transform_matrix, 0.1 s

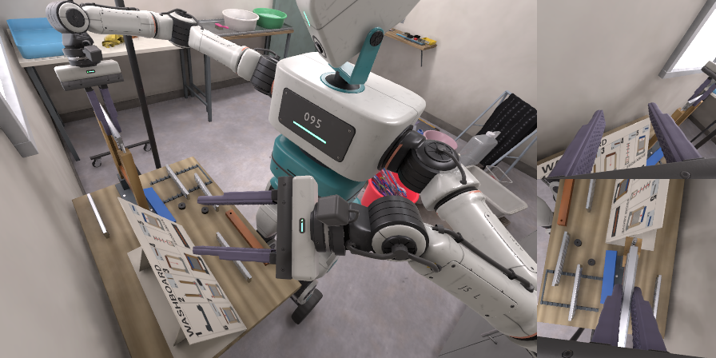R 455 -423 376, 2 26 -97, 100 -8 0, 13. L 479 67 499, 52 -77 -38, -56 -64 52, 62. Base. Camera 596 261 832, -55 -44 -71, -71 69 13
right matrix: 0.080 0.997 0.020 0.455 0.963 -0.083 0.256 -0.423 0.257 -0.001 -0.966 0.376; gripper: 0.013
left matrix: 0.642 -0.561 0.523 0.479 0.063 -0.640 -0.766 0.067 0.764 0.524 -0.375 0.499; gripper: 0.062
base: 0.000 0.000 0.000

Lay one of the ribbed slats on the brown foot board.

right matrix: 0.077 0.997 0.031 0.455 0.951 -0.083 0.297 -0.422 0.298 0.006 -0.954 0.377; gripper: 0.000
left matrix: 0.642 -0.561 0.522 0.479 0.063 -0.640 -0.766 0.067 0.764 0.524 -0.375 0.499
